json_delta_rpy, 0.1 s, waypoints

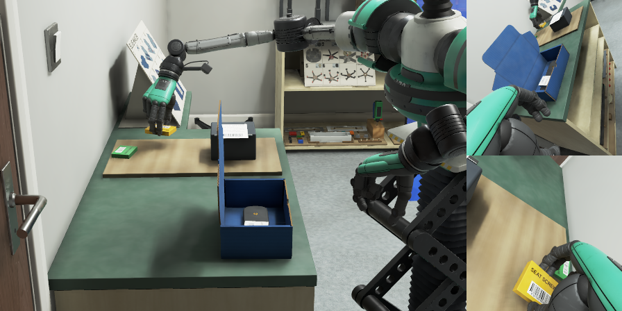R 569 -512 65, 10 -8 -99, 63 78 0, 45, tips 16 17 124, 23 77 125, 7 76 125, -9 40 61, -21 40 55. L 412 385 169, 5 -13 -99, -31 94 -14, 44, tips 14 -17 124, 24 -77 125, 6 -76 125, -10 -40 66, -22 -39 60. Base. Camera 1027 1343 682, -32 -88 -35, -94 34 -1

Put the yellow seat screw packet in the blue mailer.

{"right": {"position": {"x": -7.4, "y": 21.5, "z": 50.6}, "grip": 0.31, "thumb": {"thumb_x": 0.0, "thumb_y": 16.6, "thumb_z": -2.9}, "index": {"index_x": -0.1, "index_y": -5.8, "index_z": -1.0}, "middle": {"middle_x": -0.3, "middle_y": -12.5, "middle_z": -3.7}, "ring": {"ring_x": 0.0, "ring_y": 0.0, "ring_z": -2.4}, "little": {"little_x": 0.1, "little_y": 0.0, "little_z": -1.6}}, "left": {"position": {"x": 0.1, "y": 0.5, "z": -0.1}, "rotation": {"roll": 0.1, "pitch": -0.3, "yaw": -0.3}, "thumb": {"thumb_x": 0.1, "thumb_y": -0.7, "thumb_z": 0.0}, "index": {"index_x": 0.1, "index_y": -0.3, "index_z": 0.0}, "middle": {"middle_x": 0.0, "middle_y": -0.9, "middle_z": 0.0}, "ring": {"ring_x": -0.1, "ring_y": -0.9, "ring_z": -1.6}, "little": {"little_x": 0.2, "little_y": 0.4, "little_z": -0.4}}, "base": {"forward": -0.1, "left": 0.2, "turn_left": 0.0}}
